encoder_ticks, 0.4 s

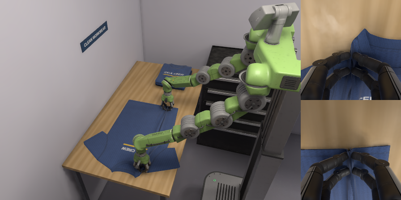R joints 10 45 -2 25 157 80 -33, 603 -293 14, 1 0 -100, -100 0 -1, 2, tips 18 -10 144, 18 7 143, -18 8 144, -18 -9 143. L joints 11 43 2 24 157 80 -34, 600 302 14, 1 0 -100, 100 0 1, 1, tips 18 9 144, 18 -8 144, -18 -8 144, -18 8 144. Torso joints 845. Base. Camera 200 1158 1344, 27 -72 -63, -95 -32 -4
2166,2559,2025,2335,3838,2960,1668,2,18,-10,144,18,7,143,-18,8,144,-18,-9,143,2178,2532,2070,2321,3837,2963,1658,1,18,9,144,18,-8,144,-18,-8,144,-18,8,144,845,0,0,2048

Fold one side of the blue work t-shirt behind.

2166,2532,2050,2356,3827,2988,1658,0,18,18,126,18,-30,115,-18,-31,116,-18,29,115,2177,2499,2102,2342,3825,2992,1648,0,18,-18,126,18,31,114,-18,31,114,-18,-31,114,844,0,0,2048
